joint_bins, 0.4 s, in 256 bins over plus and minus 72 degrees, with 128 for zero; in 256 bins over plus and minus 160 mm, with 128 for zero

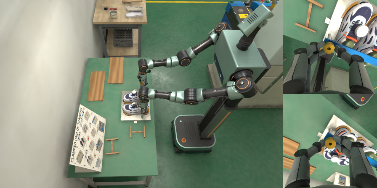R joints 45 -11 46 -7 -92 -117, 630 -134 1020, 0 0 -100, -57 82 0, 20, tips 0 -19 145, 12 16 146, -12 19 146. L joints 46 -12 44 -8 -91 118, 632 121 1019, 0 0 -100, 34 -94 0, 19, tips 0 18 146, 12 -20 146, -12 -17 146. Torso joints 928. Base. Camera 689 819 2323, -3 -54 -84, -100 3 2

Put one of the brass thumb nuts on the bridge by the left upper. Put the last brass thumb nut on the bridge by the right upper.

128 128 128 129 128 216 10 128 128 128 128 128 128 128 128 128 128 128 129 129 128 39 9 128 128 128 128 128 128 128 128 128 128 128 128 128
